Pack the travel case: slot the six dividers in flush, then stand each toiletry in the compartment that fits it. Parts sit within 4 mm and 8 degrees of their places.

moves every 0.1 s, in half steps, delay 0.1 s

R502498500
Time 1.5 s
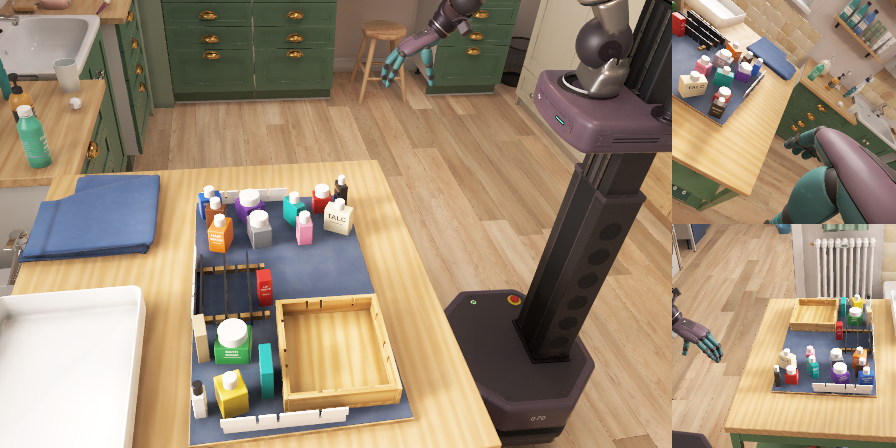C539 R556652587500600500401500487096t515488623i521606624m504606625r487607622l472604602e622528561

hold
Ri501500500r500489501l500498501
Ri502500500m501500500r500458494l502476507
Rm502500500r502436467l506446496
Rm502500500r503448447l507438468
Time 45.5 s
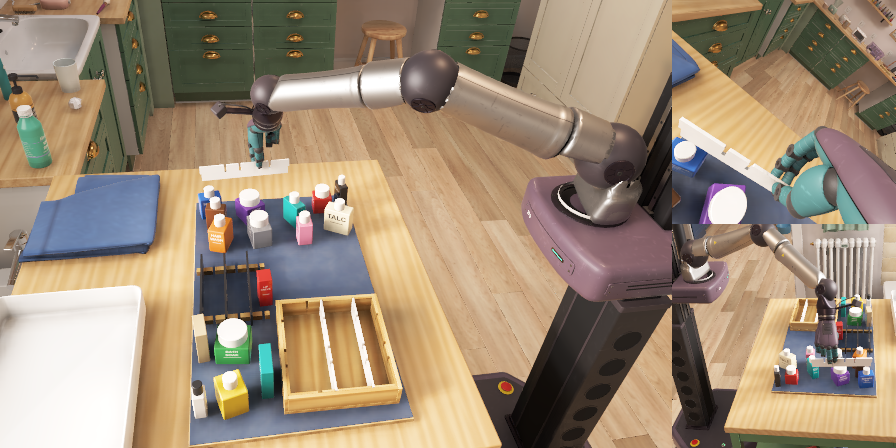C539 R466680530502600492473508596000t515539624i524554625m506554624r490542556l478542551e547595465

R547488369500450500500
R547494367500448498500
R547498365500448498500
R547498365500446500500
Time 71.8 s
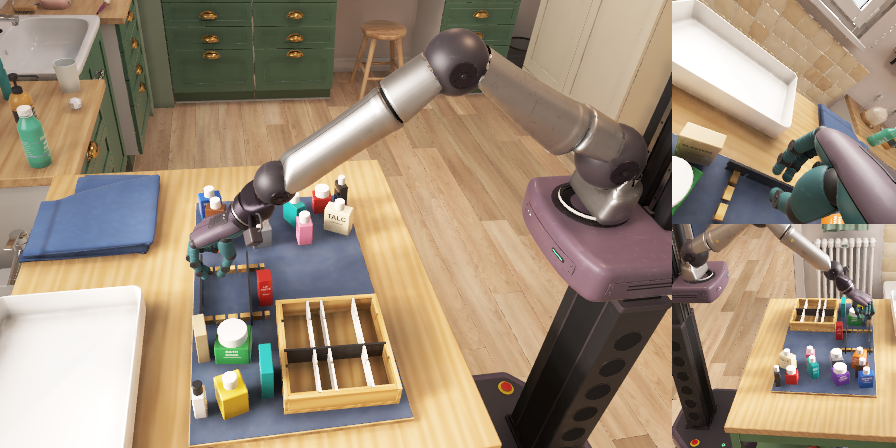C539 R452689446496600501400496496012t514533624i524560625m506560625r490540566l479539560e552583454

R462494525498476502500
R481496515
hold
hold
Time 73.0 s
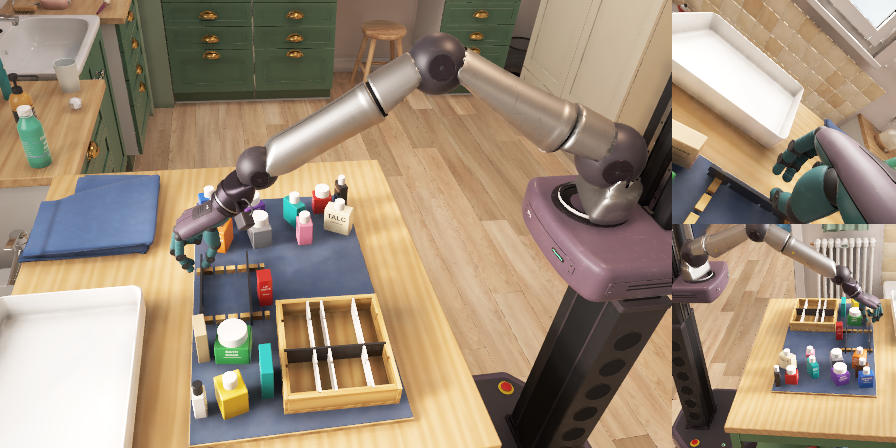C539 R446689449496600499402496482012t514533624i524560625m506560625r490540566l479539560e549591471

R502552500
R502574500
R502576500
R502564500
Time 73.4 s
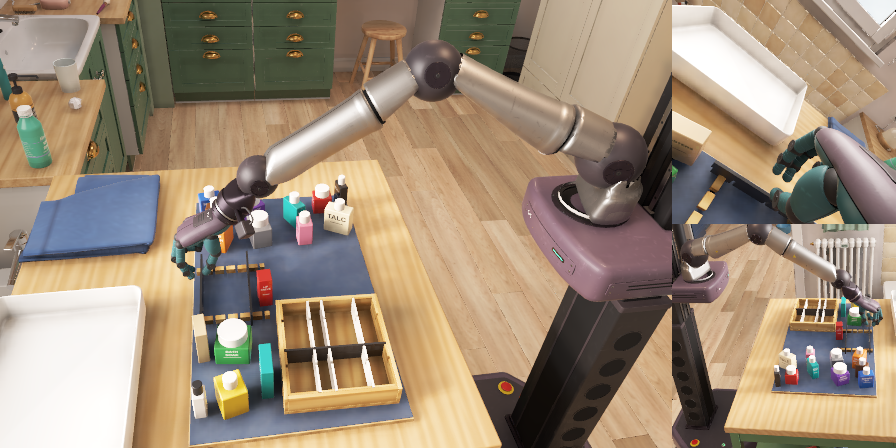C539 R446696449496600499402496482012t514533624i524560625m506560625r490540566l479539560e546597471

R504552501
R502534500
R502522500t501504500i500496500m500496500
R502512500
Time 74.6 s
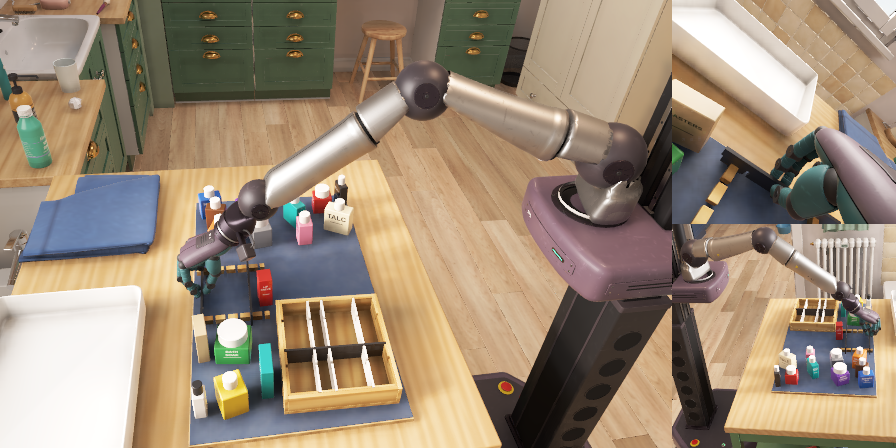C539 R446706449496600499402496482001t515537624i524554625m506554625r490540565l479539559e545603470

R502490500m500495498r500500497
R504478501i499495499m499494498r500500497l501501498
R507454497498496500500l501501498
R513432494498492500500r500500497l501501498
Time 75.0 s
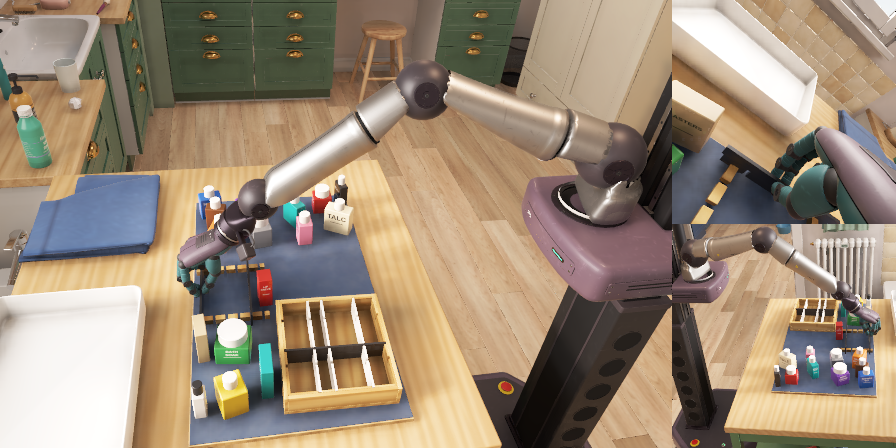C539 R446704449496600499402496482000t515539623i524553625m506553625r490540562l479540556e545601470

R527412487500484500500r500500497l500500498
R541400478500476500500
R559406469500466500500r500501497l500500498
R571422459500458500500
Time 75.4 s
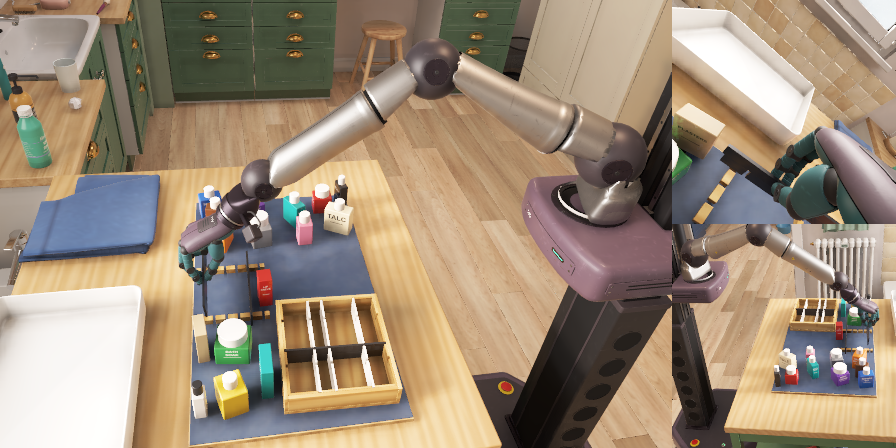C539 R450691447496600499404495474000t515538623i524553625m506553625r490540559l479540554e550589476

R580448455500452500500
R583468451500450500500r500501499l500501498
R583484451500448500500
R583490451498448500500
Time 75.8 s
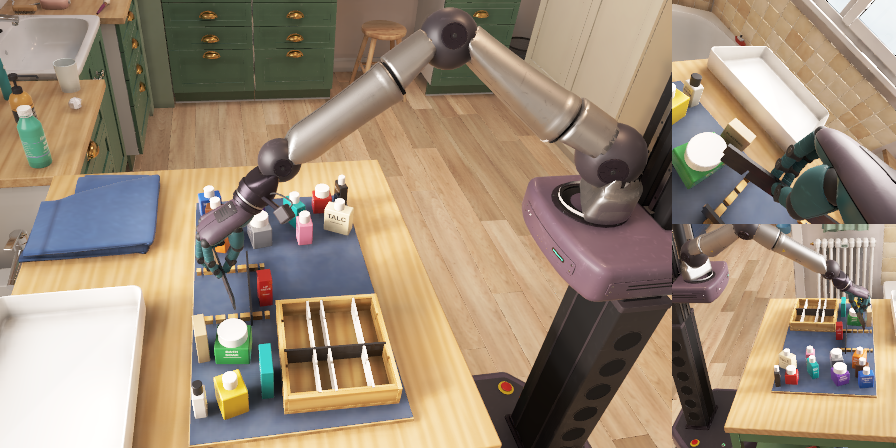C539 R462683440496600498413496451000t515538623i524553625m506553625r490542557l478541552e556584486

R585494452498448500500r499501499
R585496454498448500500
R585498452498448500500
R583500451498448500500
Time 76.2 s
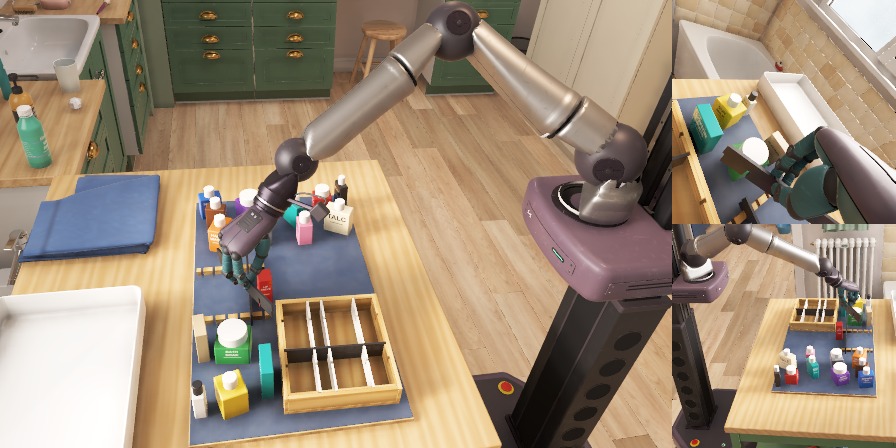C539 R473682433496600497428495431000t515538623i524553625m506553625r490542556l478542551e558585494

R583500451500448498500
R583498453500450498500e505530536
R585498452500450500500e502530529
R585498454500450500500
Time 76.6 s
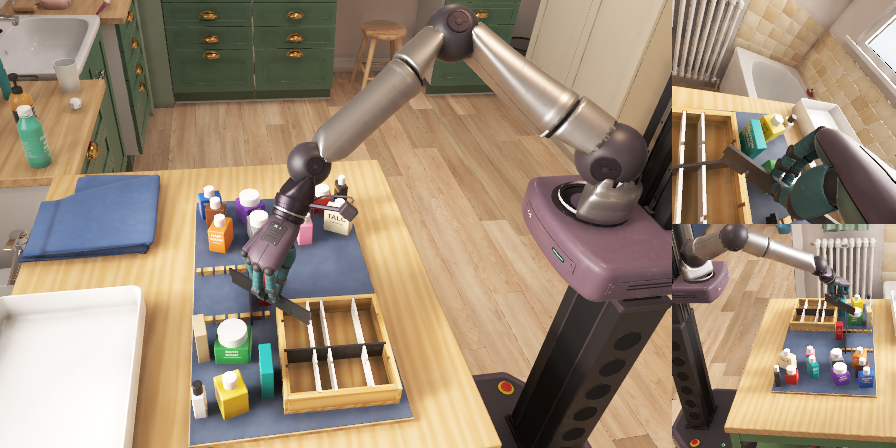C539 R486682425498600496450496413000t515538623i524553625m506553625r490543556l478542551e559589500

R583498453500448500500
R583498453498448500500
R583498451498448500500
R583500451498450500500
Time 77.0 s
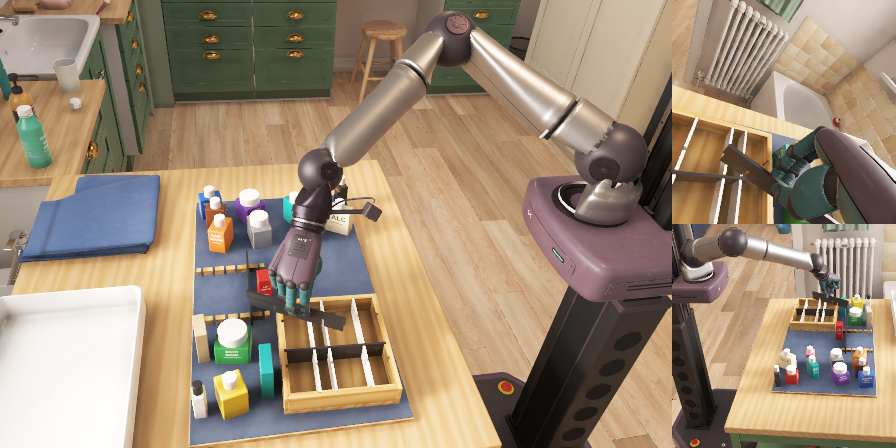C539 R499682418499600496476496403000t515538623i524553625m506553625r490543556l478542551e559593504

R581508453500452498500
R574518458500456498500
R560532465500464500500t500509497m500495497
R546544474500472500500
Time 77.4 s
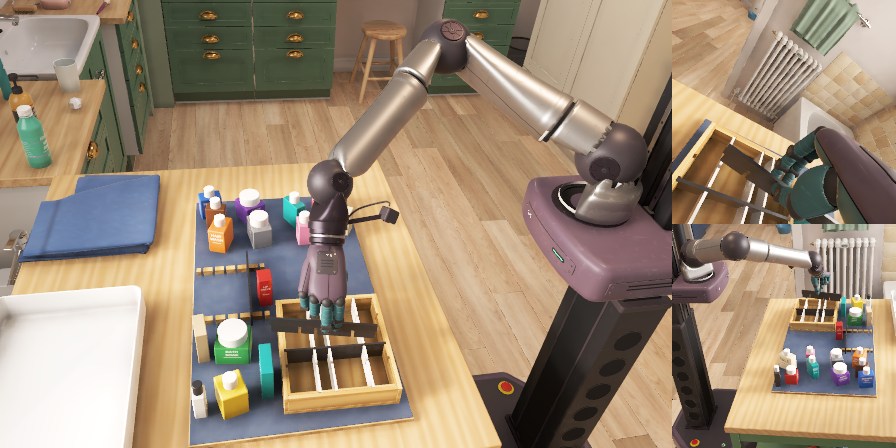C539 R512684410500600496502496400000t515538623i524553625m506553625r490543556l478542551e557597503

R529544485
R518536493
R508522500
hold
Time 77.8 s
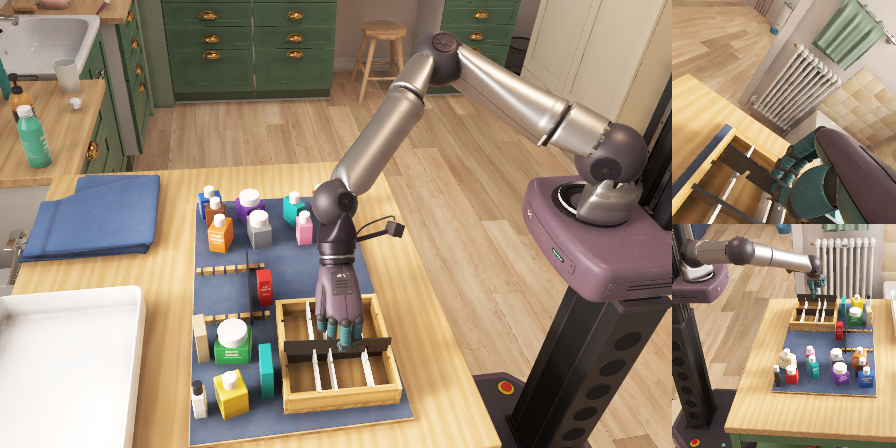C539 R517691407501600496514496401000t515538623i524553625m506553625r490543556l478542551e555602501

R502504500
hold
hold
hold
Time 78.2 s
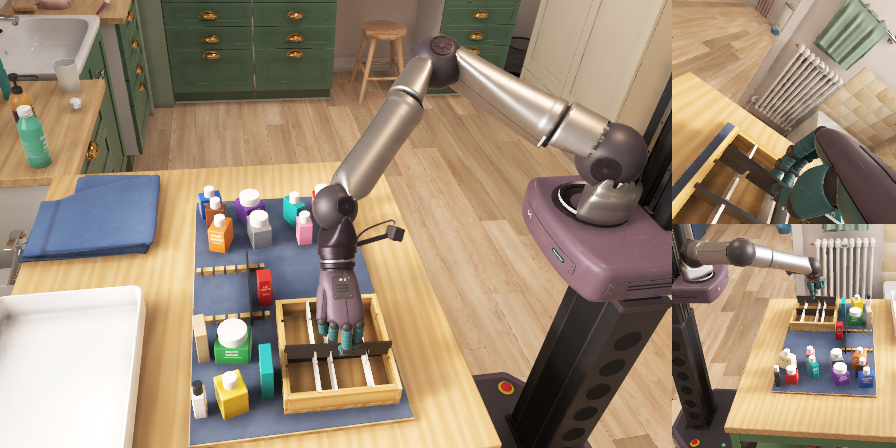C539 R518692407501600496515496401000t515538623i524553625m506553625r490543556l478542551e554602501

hold
R504500501496498501500
R506502501491496502500
R505506503489494504500
R505508503487494506500
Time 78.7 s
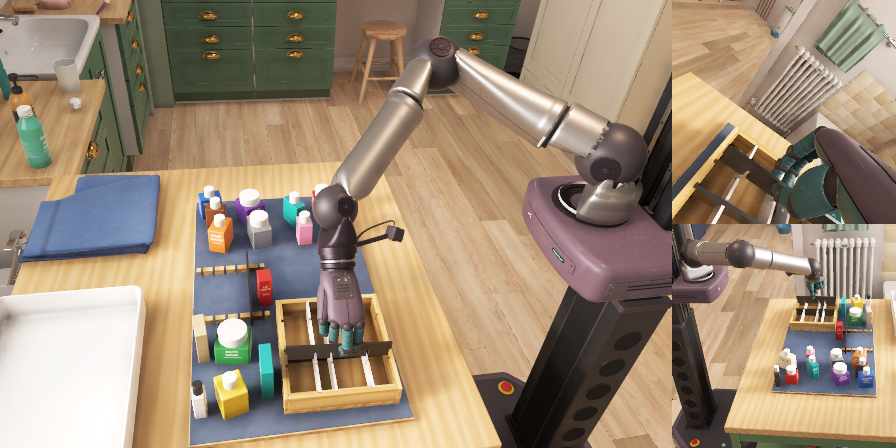C539 R518692407500600493516493401000t515538623i524553625m506553625r490543556l478542551e555604502

R505510503
R504512501
R504514501
R502514500500498500500
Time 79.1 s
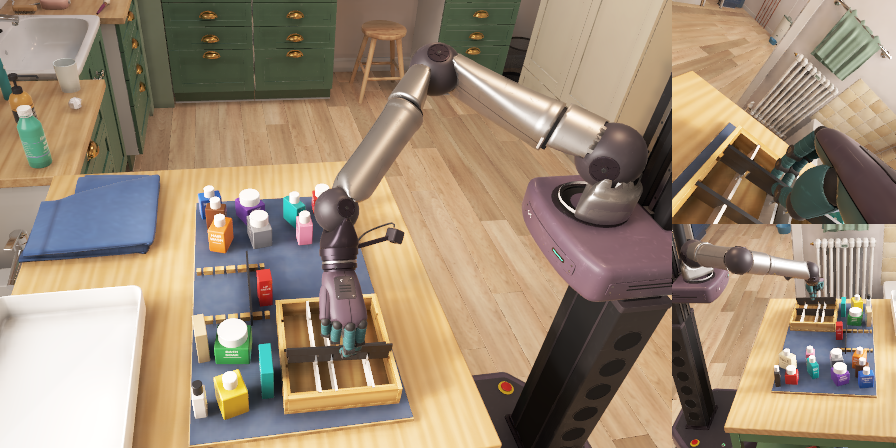C539 R518694407498599488518489402000t515538623i524553625m506553625r490543556l478542551e555608506

R502516500
R502514500
R502514500
R502512500
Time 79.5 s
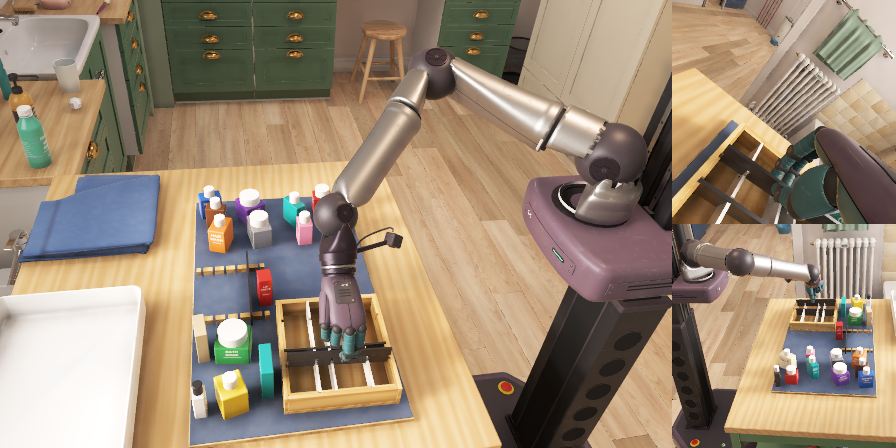C539 R518697407499599488519489402000t515538623i524553625m506553625r490543556l478542551e555610505

R502510502
R502508500
R502506500
R502504500
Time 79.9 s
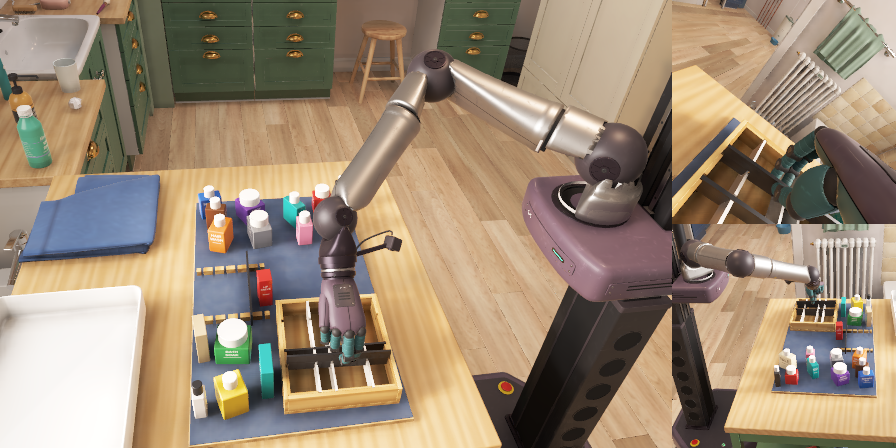C539 R518698407499599489519489402000t515538623i524553625m506553625r490543556l478542551e554611505

R504504501
hold
R504502501
R502502500
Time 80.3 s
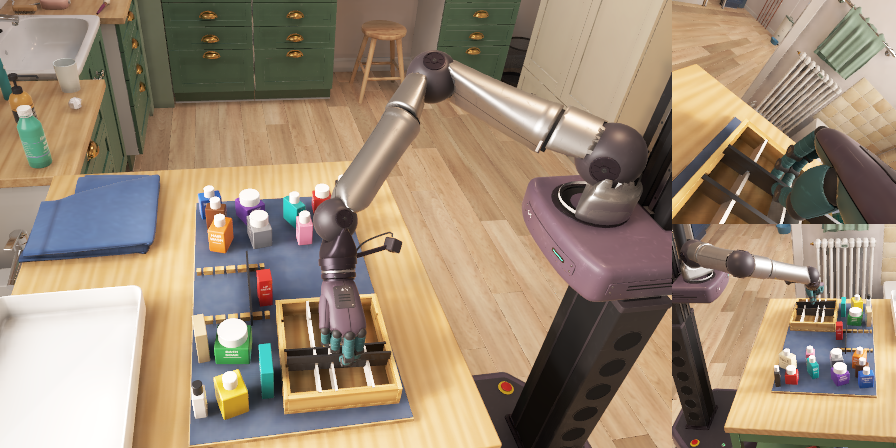C539 R518699407499599489519489402000t515538623i524553625m506553625r490543556l478542551e554612505

R502502500500500498500
R500502500
R500502500501500496500
R500502500501500494500
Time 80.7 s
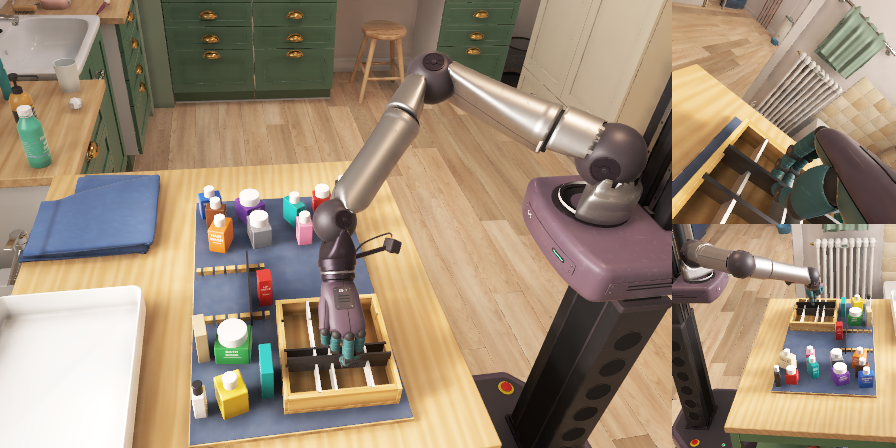C539 R518700407500599489519489402000t515538623i524553625m506553625r490543556l478542551e554612505

R500502500501500494500t499508498i499495498
R500500500501500494500
hold
hold
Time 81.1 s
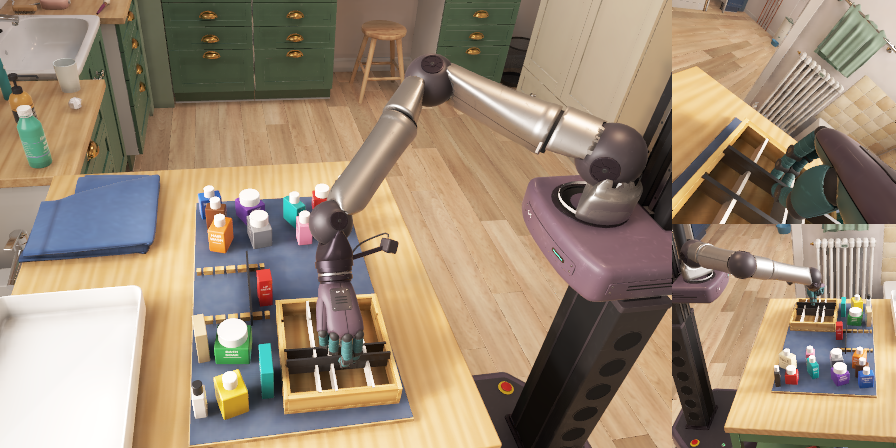C539 R518700407503599489519489402000t515538624i524553625m506553624r490543556l478542551e553613504

hold
hold
R500500500502500500500
R500504498506500501500
R500508498508500502500
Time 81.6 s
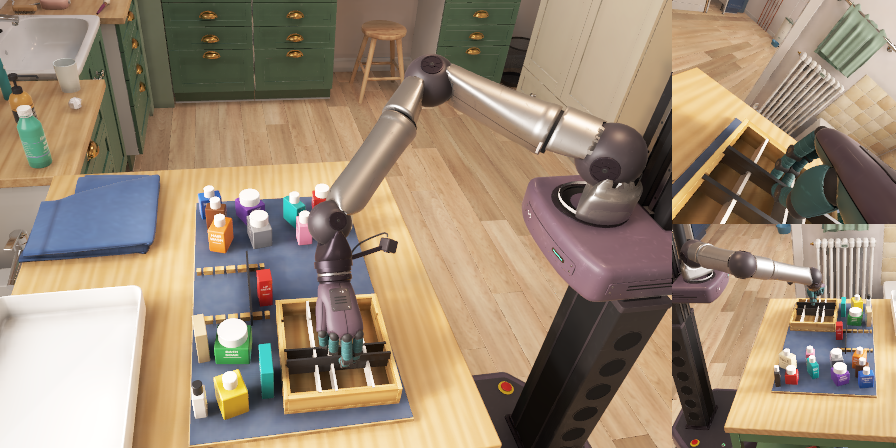C539 R518700407503599490519490402000t515538624i524553625m506553624r490543556l478542551e553613503

R502512498
R502514500
R502514500t500509497i499496498m500496498
R502512500
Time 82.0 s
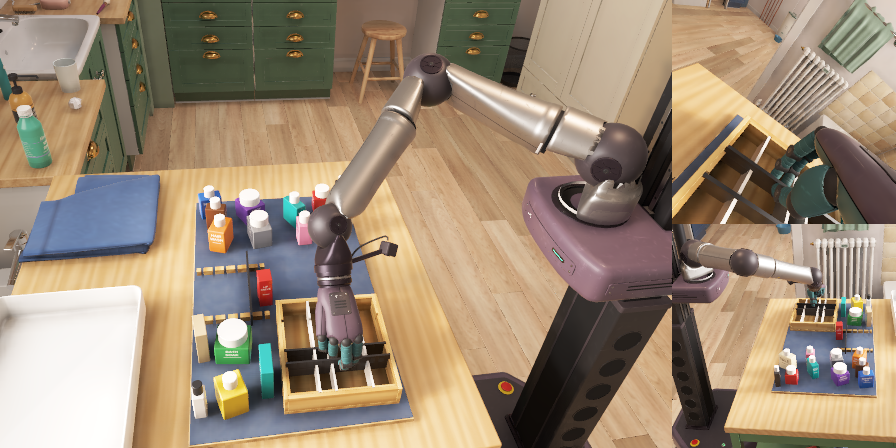C539 R518702407503600493518493402000t515538624i524553625m506552624r490543556l478542551e552612501

R502510500
hold
Rt500505498i499497499m500497499
Rt500501500i500499500m500499500
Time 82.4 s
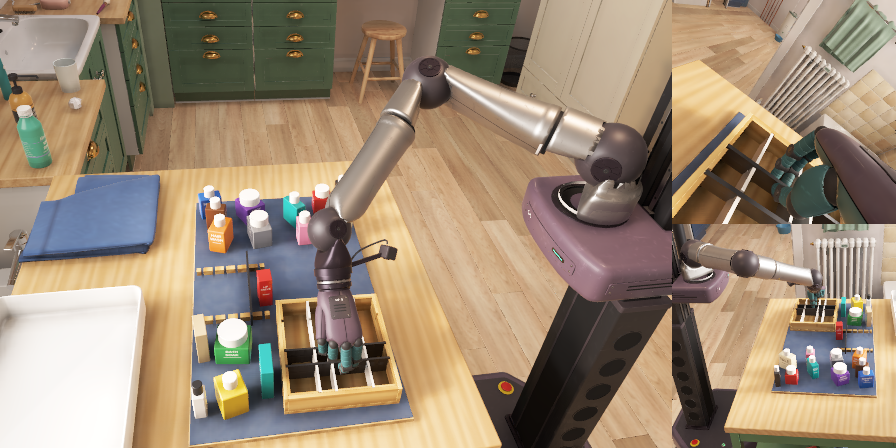C539 R518704407503600493519493402000t515538624i524553625m506553625r490543556l478542551e552613501

R502498500t500498500i500502500m500502500
Rt500496500i500504500m500504500
hold
Rt500498500i500503500m500504500r500500501
Ri500502500m500503500r500497503l500499501
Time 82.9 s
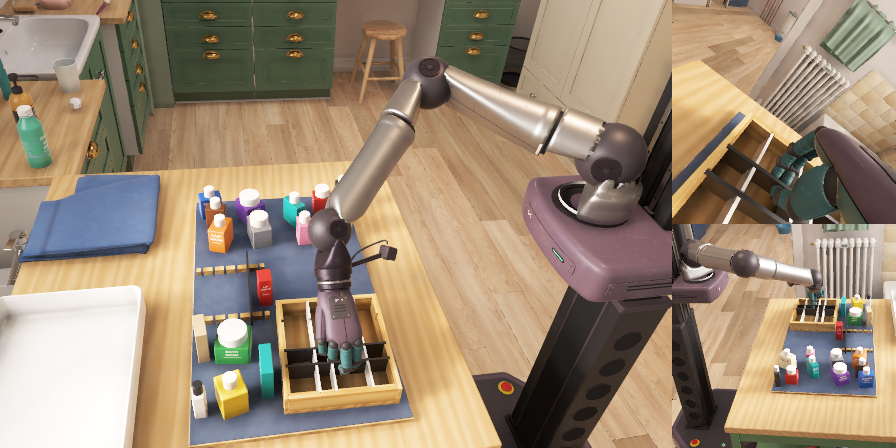C539 R518704407503600493519493402007t515534624i524557625m506556625r490543556l478542551e552613501

Ri500502500r500498506l501498505
Rl500499504
R502494500l501499506
R502486500r500500502
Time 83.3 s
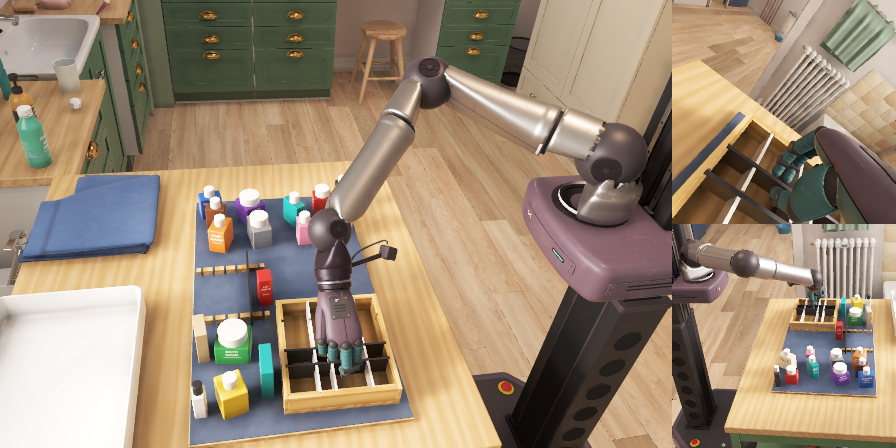C539 R518704407503600493519493402010t515534624i524559625m506559625r490540561l478540554e552613501

R502468502500502500500r500500502l501499504
R499446504500504500500r500500502l500500502
R494430511500508500500t500499500i500501500m500502500r500500502
R483426523500516500500r500500502e522452521
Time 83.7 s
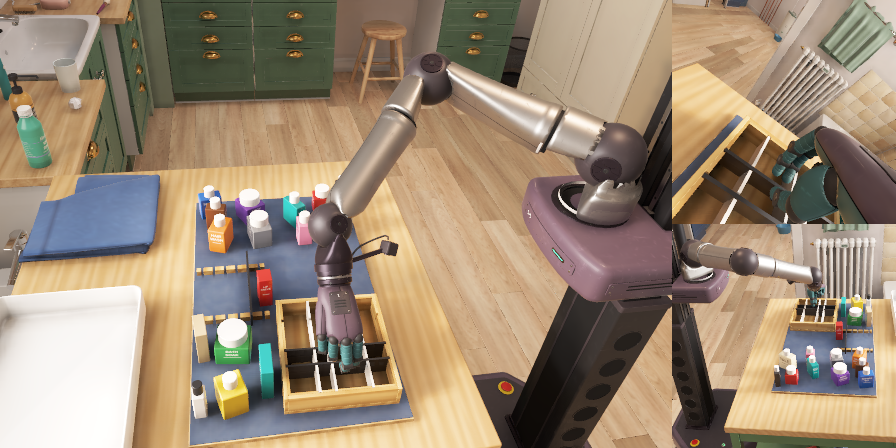C539 R518699407502600493517493402010t515534624i524559625m506559625r490540564l478539559e553608502

R472436539500526500500e529454530
R458456555502538500500e532460535
R450474566502546500500e532464533
R447488573502550500500
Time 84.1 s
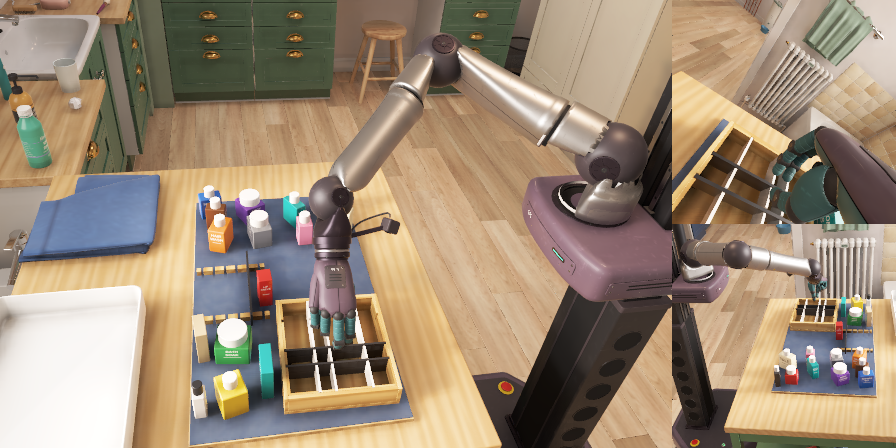C539 R514690412502600493506493400012t515533624i524560625m506561625r490540565l478539559e557602506

R444494575500552500500
R442498576500552500500
R442498576500554500500
R440498576502554500500
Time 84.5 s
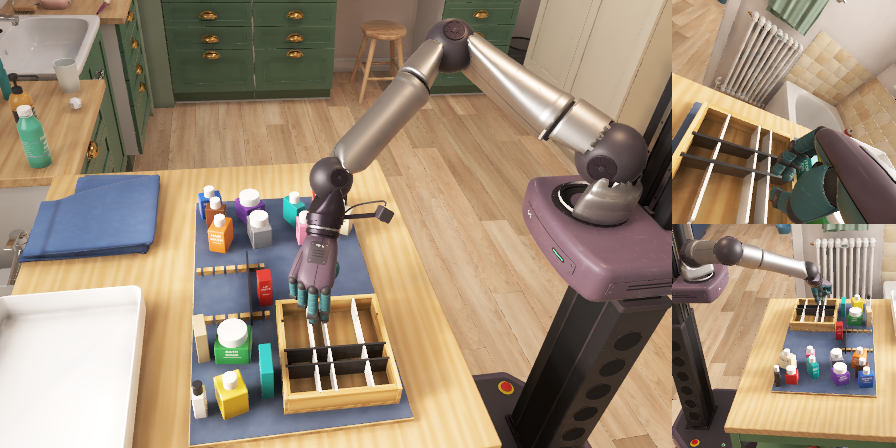C539 R505688423500600493478494403012t515533624i524560625m506561625r490540566l478539559e562598510

R440498576502554502500
R440498576502554502500
R442498576502554502500
R442498576502552500500
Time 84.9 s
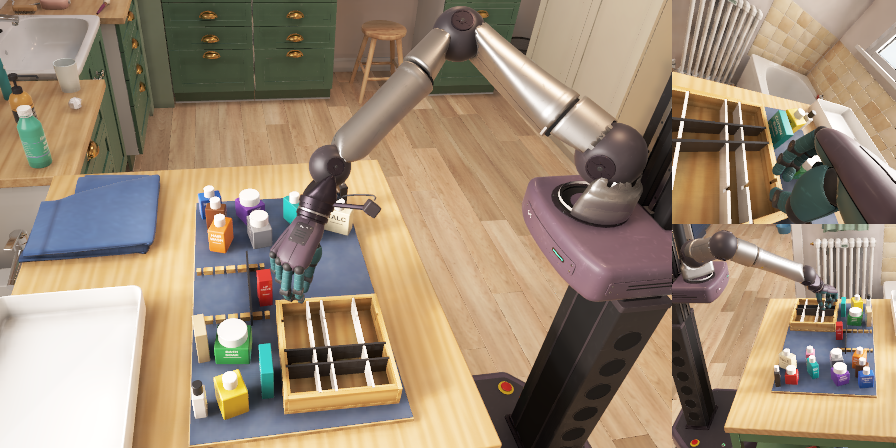C539 R494688437498600494448494415012t515533624i524560625m506561625r490540566l478539559e565590511

R442498576502552500500
R440498576502554500500
R440498576502554500500
R440496574502554500500
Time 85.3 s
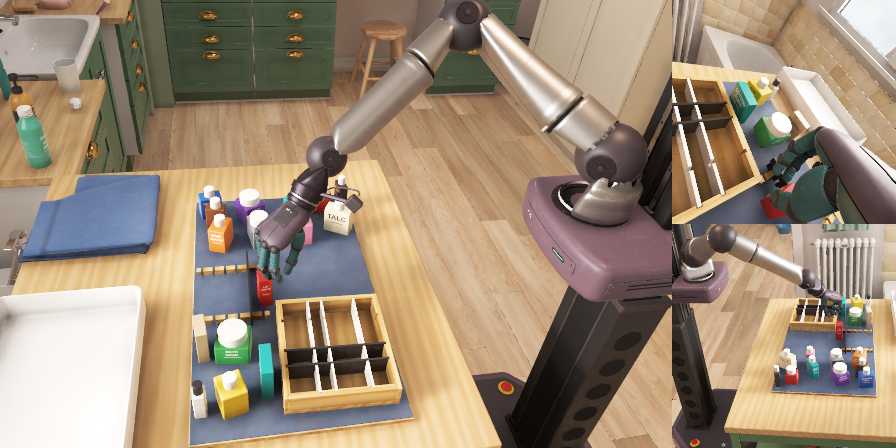C539 R484689449497600496425495434012t515533624i524560625m506561625r490540566l478539559e565585506

R442498574502552500500
R442498576502554500500
R443498572502552500500
R446496569502548502500
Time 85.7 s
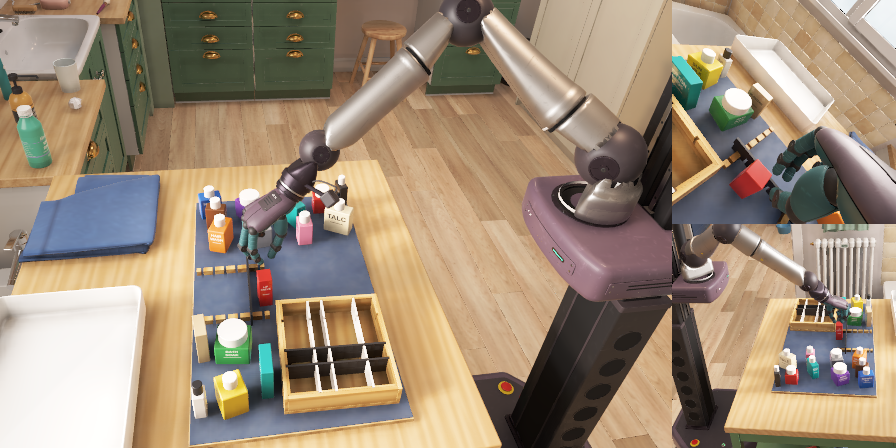C539 R475689461497600497409496458012t515533624i524560625m506561625r490540566l478539559e563580498

R454496558502542502500
R465496544502532502500
R478496528502520500500
R489496516
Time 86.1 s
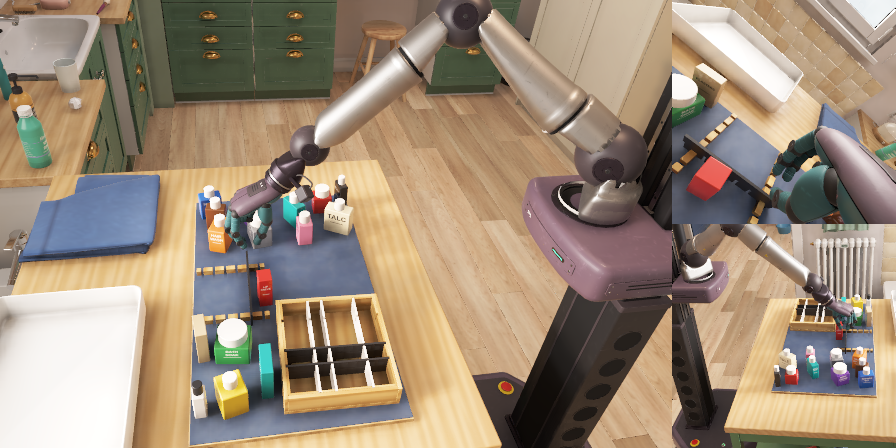C539 R467689470496600499402495479012t515533624i524560625m506561625r490540566l478539559e560579490

R496498507500506500500
R502498502500502500500
R502498500
hold
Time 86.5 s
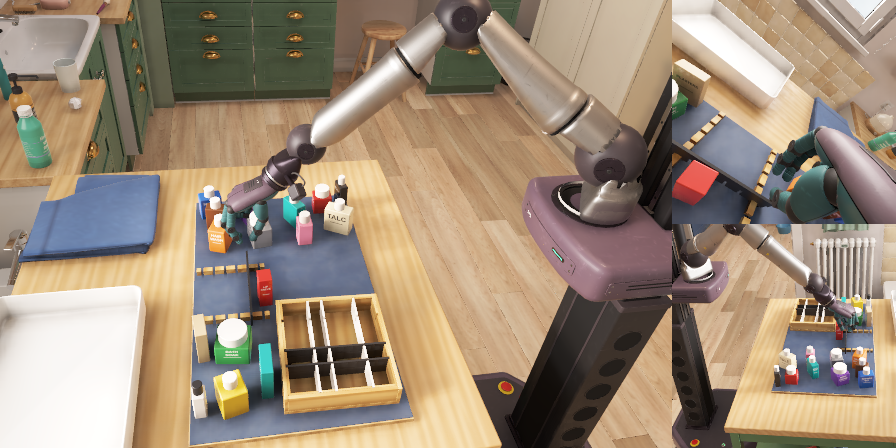C539 R466688471496600499402496482012t515533624i524560625m506561625r490540566l478539559e560578489

hold
R502526500
R502554500
R502574500
R502576500
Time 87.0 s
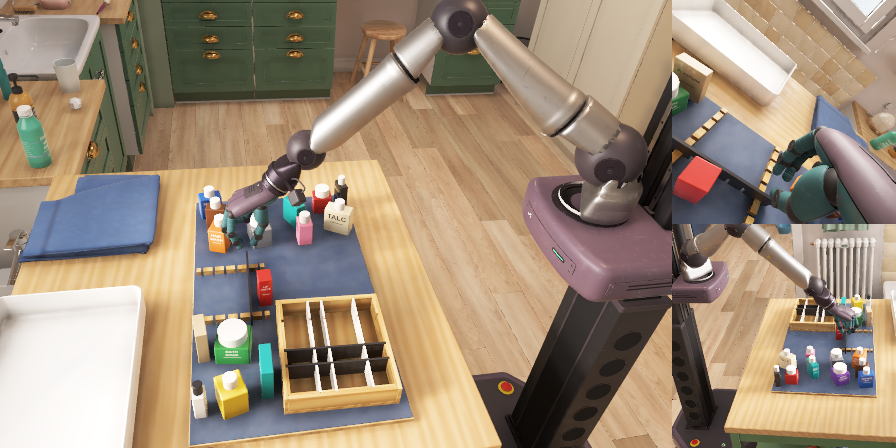C539 R466695471496600499402496482012t515533624i524560625m506561625r490540566l478539559e557583489

R504566501
R504552501
R502534500
R502522498t500505500i500496500m500496500
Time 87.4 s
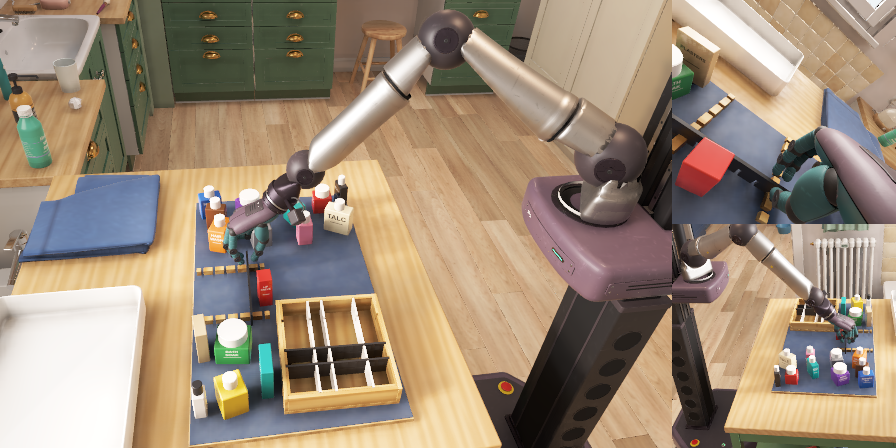C539 R466704471496600499402496482012t515533624i524560625m506561625r490540566l478539559e554589490

R502512498
R502506498i500496500m500496500
Rt500504500i500496500m500496500
Rt500504500i500496500m500496500
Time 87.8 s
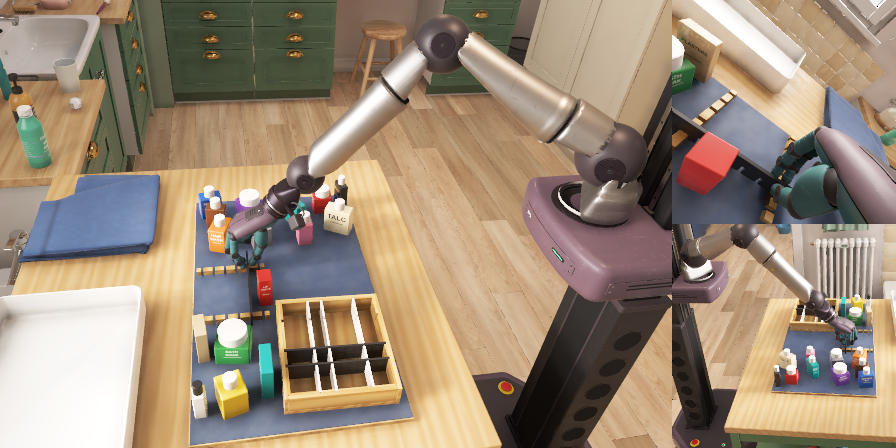C539 R466706471496600499402496482004t515537624i524556625m506557625r490540566l478539559e554590490

Ri500495500m500496500
Rt500501500i500499500m499500500
Rt501506498i499498499m500499499
Rt501511496i499497498m500497498r500500497l501500497
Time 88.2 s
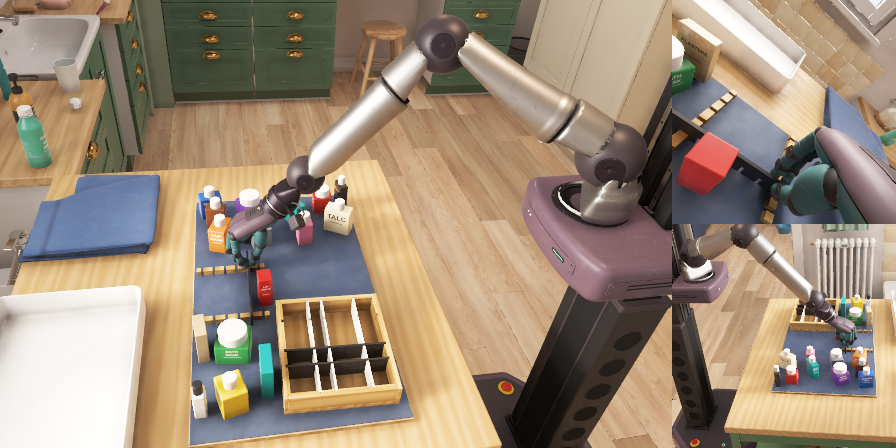C539 R466706471496600499402496482001t515538625i524554626m506555625r490540566l478539559e554590490

R502498500t501512496i499495498m500495498
R502490500t501510496
R502476500t501510496i498493497m499494497r500500497l501501498
R502452500l501501498
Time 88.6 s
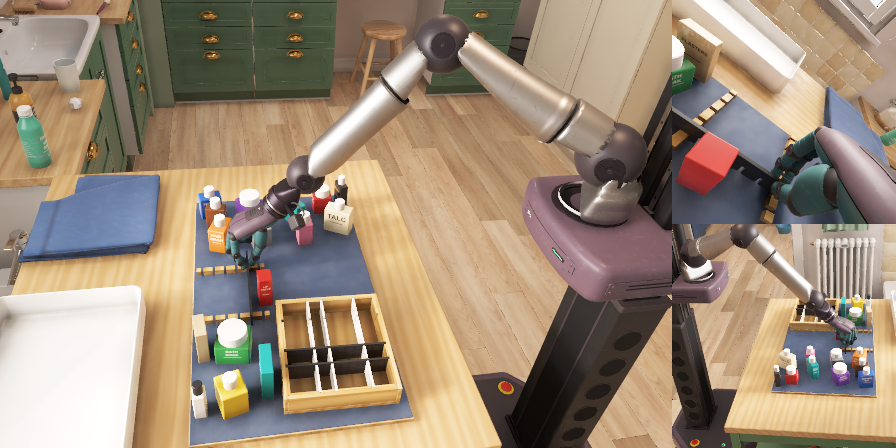C539 R466705471496600499402496482000t515540624i524554625m506554625r490540562l479540556e554589490

R502426500i498494498r500500497l500500498
R502402498t501511496m500496498r500501497l500500498
R505388497500496500500
R510390490500488500500i499494498r500501497l500501498
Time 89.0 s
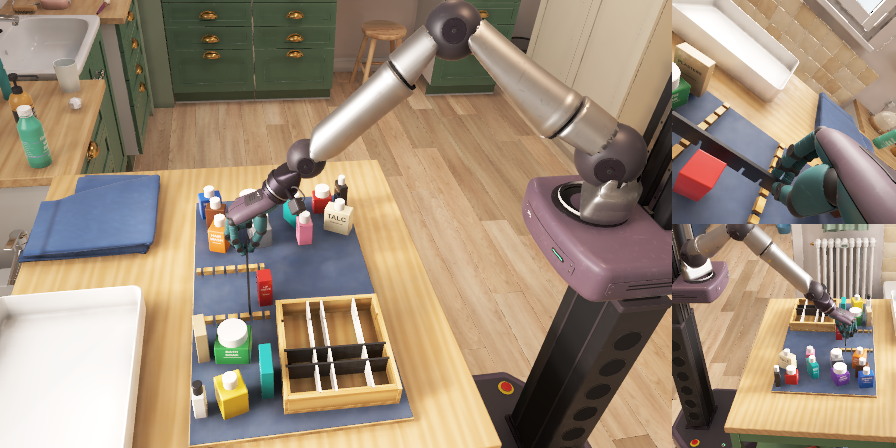C539 R466692471496600499402496482000t515539624i523554625m506554625r490541559l479540554e559581489

R516402483500480500500
R524428470500468500500
R530450463500458500500r500501499l500501498
R533472456500452500500
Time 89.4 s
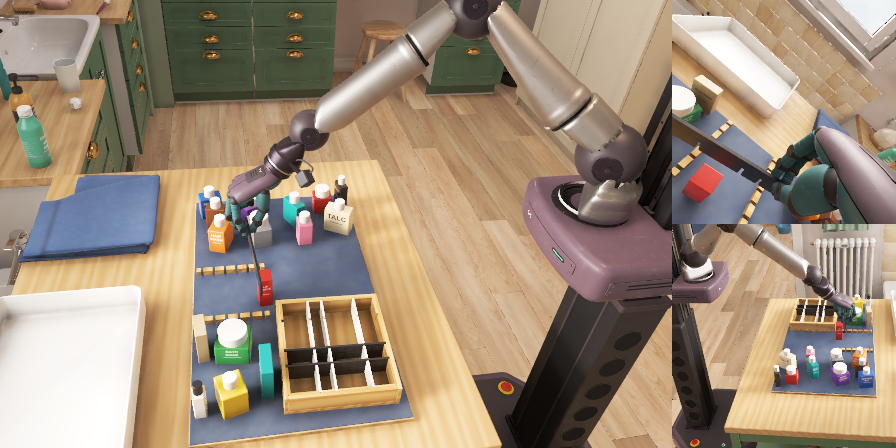C539 R469679467496600499405496468000t515539624i523554625m506554625r490541557l478541552e565575495

R534484454500448500500
R536492452498448500500
R536496452498448500500
R538496453498448500500
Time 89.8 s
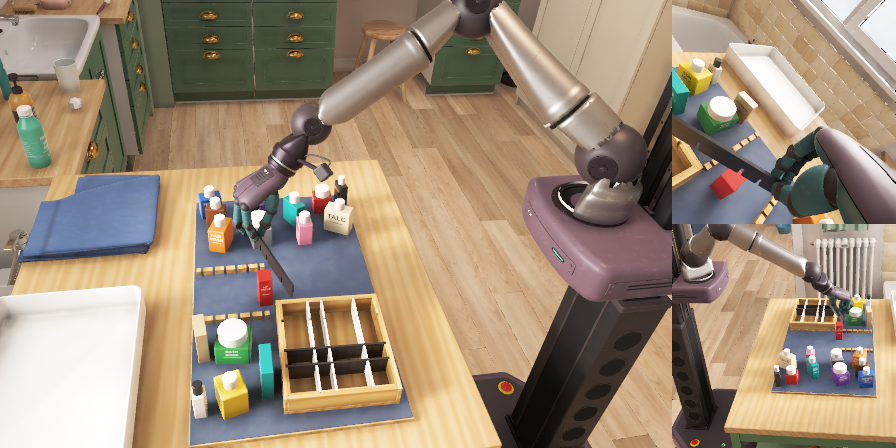C539 R474677460497600498418496443000t515539624i523554625m506554625r490542556l478542551e568580505

R538498451500446500500
R538498451498446500500
R536498450498446500500
R536498452498448500500
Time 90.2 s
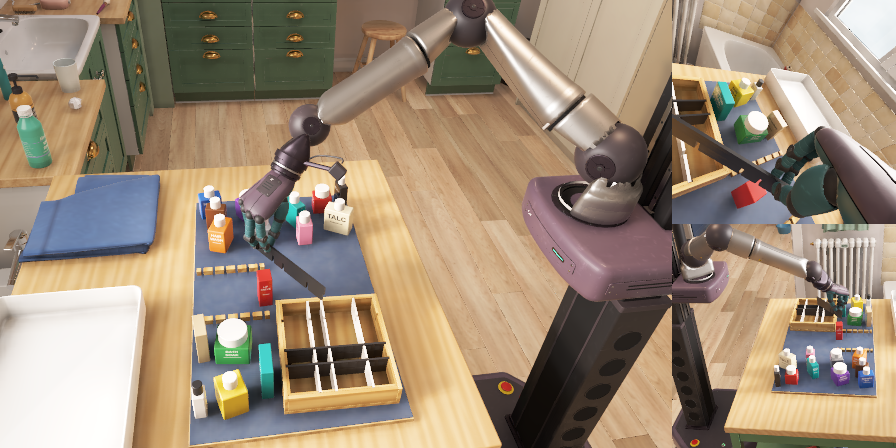C539 R480677453497600497435496424000t515539624i523554625m506554625r490542556l478542551e568585510

R536498452500448500500
R536498450500448500500
R538498451500446500500
R538502451498446500500
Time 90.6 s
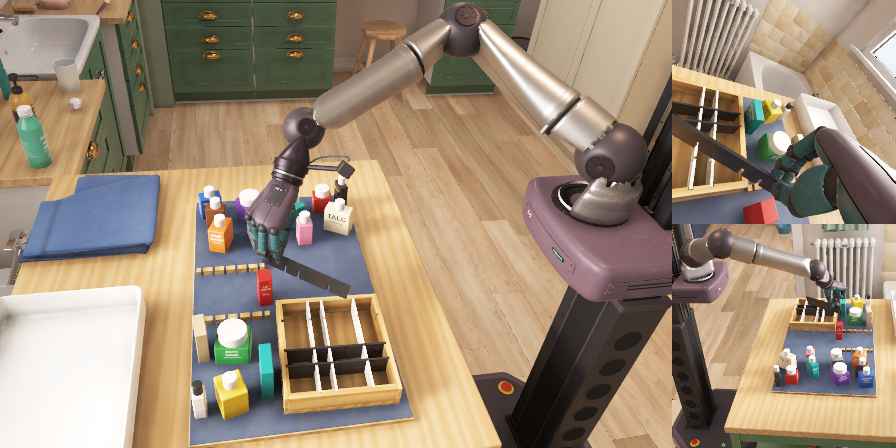C539 R486677444498600496463496407000t515539624i523554625m506554625r490542556l478542551e565592512

R538508451500446500500
R536524450500448500500
R536540450500448500500
R534558454498452500500
